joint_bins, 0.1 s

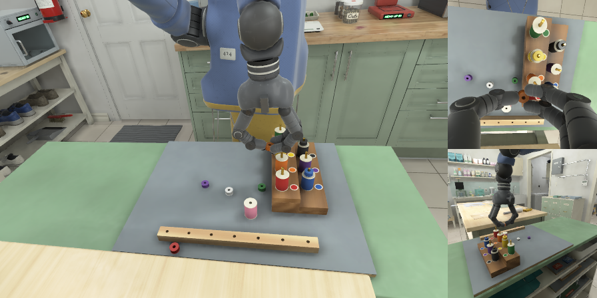R joints 126 6 -106 107 -62 30 95, 609 190 141, -1 7 -100, -17 98 7, 7, tips 0 -17 157, 15 13 160, -15 13 160. Torso joints 482. Camera 1079 272 509, -73 -30 -61, -32 94 -9

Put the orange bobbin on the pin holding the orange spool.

129 126 130 127 127 130 129 0 128 128 128 128 128 128 128 128 128 128
